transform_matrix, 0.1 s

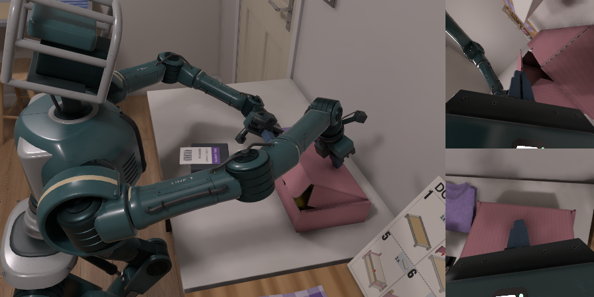R 674 -22 116, 40 12 -91, 31 -95 1, 0. L 526 76 119, 1 -100 1, 86 1 -51, 2. Base. Camera 154 -796 830, 20 77 -61, 97 -22 3
right matrix: 0.866 0.308 0.395 0.674 0.283 -0.951 0.121 -0.022 0.413 0.008 -0.911 0.116; gripper: 0.000
left matrix: -0.512 0.859 0.013 0.526 -0.017 0.005 -1.000 0.076 -0.859 -0.512 0.012 0.119; gripper: 0.002
base: 0.000 0.000 0.000

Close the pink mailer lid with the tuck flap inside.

right matrix: 0.869 0.309 0.387 0.673 0.286 -0.951 0.118 -0.023 0.405 0.008 -0.914 0.112
left matrix: -0.431 0.902 0.021 0.530 -0.018 0.014 -1.000 0.076 -0.902 -0.431 0.010 0.115; gripper: 0.000
